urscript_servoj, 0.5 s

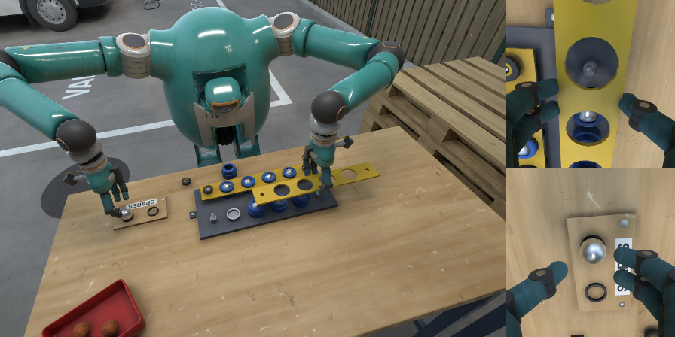R joints 84 93 -82 121 94 -73 -133, 379 -346 922, 0 -1 -100, -100 1 0, 42, tips 0 -30 145, 12 29 147, -12 29 147. L joints 82 60 -64 103 -92 92 61, 462 190 937, -2 1 -100, 100 1 -2, 52, tips 0 34 145, 12 -35 146, -12 -35 146. Torso joints 473. Base. Camera 924 -73 1493, -70 14 -70, 24 97 -5
servoj([1.4581, 1.6170, -1.4230, 2.1096, 1.6325, -1.2750, -2.3166]) # right
rq_move(170) # right
set_thumb([0.000, -0.030, 0.145]) # right
set_index([0.012, 0.029, 0.147]) # right
set_middle([-0.012, 0.029, 0.147]) # right
servoj([1.4262, 1.0398, -1.1179, 1.8064, -1.6008, 1.6004, 1.0691]) # left
rq_move(151) # left
set_thumb([0.000, 0.034, 0.145]) # left
set_index([0.012, -0.035, 0.146]) # left
set_middle([-0.012, -0.035, 0.146]) # left
set_torso([0.473])
set_base([0.000, 0.000, 0.0000])

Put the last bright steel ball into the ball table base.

servoj([1.4120, 1.5826, -1.4412, 2.0911, 1.5892, -1.2343, -2.3062]) # right
set_middle([-0.012, 0.029, 0.146]) # right
servoj([1.4267, 1.0395, -1.1176, 1.8065, -1.6002, 1.6014, 1.0695]) # left
rq_move(181) # left
set_thumb([0.000, 0.005, 0.136]) # left
set_index([0.012, -0.009, 0.140]) # left
set_middle([-0.012, -0.010, 0.140]) # left
